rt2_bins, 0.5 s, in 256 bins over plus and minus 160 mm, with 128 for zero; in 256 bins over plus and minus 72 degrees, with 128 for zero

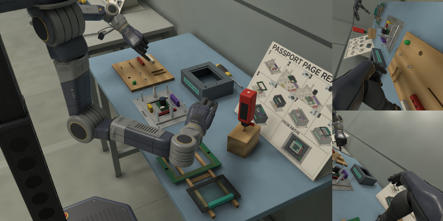R 422 -310 149, 48 47 -74, 53 52 67, 96, tips 15 -12 123, 21 106 124, 4 106 125, -13 107 122, -28 104 102. L 484 318 92, 53 0 -85, 0 100 0, 60, tips 15 4 124, 15 -98 125, 6 -44 74, -10 -40 66, -22 -39 60. Base. Camera -24 -1082 845, 32 74 -59, 90 -43 -6

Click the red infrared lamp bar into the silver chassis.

0 128 128 128 128 128 128 0 128 128 128 128 128 128 128 128 128 128 128 128 128 128 128 128 178 106 128 131 128 96 128 128 128 128 128 128 128 128 128 128 128 128 128 128 128 128 128 128
